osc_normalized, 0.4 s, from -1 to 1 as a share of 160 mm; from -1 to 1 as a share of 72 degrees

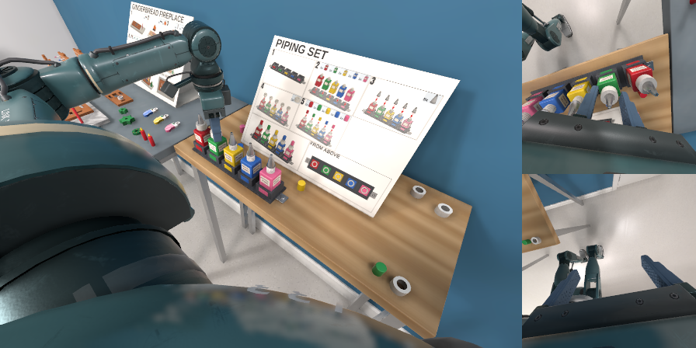R 287 -326 242, 0 0 -100, 0 -100 0, 110. L 375 465 92, -1 1 -100, 51 86 1, 39. Base. Camera 90 54 434, 52 47 -72, 67 -75 0

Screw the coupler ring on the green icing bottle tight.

[0.000, 0.000, 0.000, 0.000, 0.000, 0.000, -1.00, 0.000, 0.000, 0.000, -0.006, 0.006, -0.550, 0.56, 0.000, 0.000, 0.000]
